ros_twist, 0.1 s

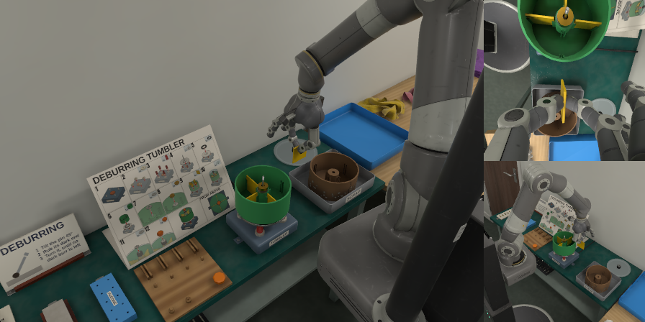R 511 -51 1073, 8 1 -100, 98 15 8, 0, tips 0 -12 175, 30 96 176, 0 9 177, -30 95 176. Base. Camera -245 574 1812, 67 -38 -64, -49 -87 -1

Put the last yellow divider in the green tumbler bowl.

twist: {linear: {x: -0.032, y: 0.250, z: 0.023}, angular: {x: 0.01, y: 0.00, z: -0.09}}
gripper: {position: 0.000}
thumb: {thumb_x: 0.000, thumb_y: 0.000, thumb_z: 0.000}
index: {index_x: 0.000, index_y: 0.000, index_z: 0.000}
middle: {middle_x: 0.000, middle_y: 0.000, middle_z: 0.000}
ring: {ring_x: 0.000, ring_y: 0.000, ring_z: 0.000}
cmd_vel: {linear: {x: 0.000, y: 0.000}, angular: {z: 0.00}}
